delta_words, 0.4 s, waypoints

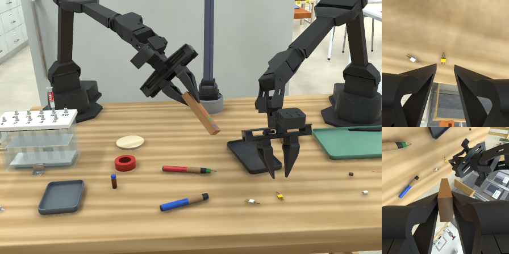R -6 330 867, 57 62 -53, 73 -68 0, 15. L 182 477 795, 7 92 -39, 98 1 19, 28. Camera 530, -1 41 91, 100 3 0

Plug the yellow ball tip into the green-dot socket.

R right 0 tipaway 0 close 10 L right 3 down 13 near 4
